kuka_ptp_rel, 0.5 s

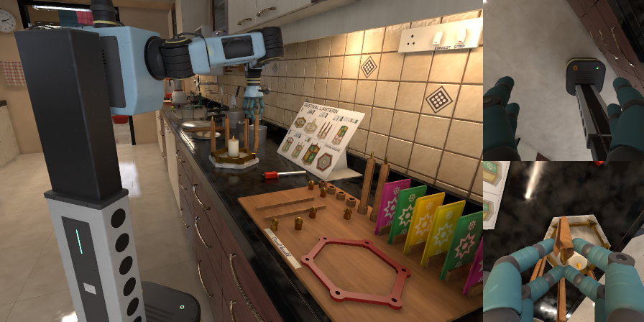R joints 108 56 -115 90 -80 82 54, 512 -321 224, -2 -1 -100, -92 40 1, 16, tips 18 -16 130, 19 16 130, -19 6 127, -19 -6 127. L joints 128 67 -106 122 112 -99 144, 379 251 359, 0 0 -100, 0 -100 0, 112, tips 19 66 131, 19 -66 131, -19 -66 131, -19 66 131. Torso joints 791. Base. Camera -618 -666 415, 89 32 -32, 34 -94 1

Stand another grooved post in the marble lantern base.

R: PTP_REL {A1 -0.24, A2 -1.16, A3 -0.03, A4 -0.91, A5 -0.28, A6 -0.11, A7 -0.09}
R: GRIP(0.6)
L: PTP_REL {A1 -0.03, A2 0.03, A3 -0.03, A4 -0.06, A5 -0.04, A6 0.01, A7 -0.09}
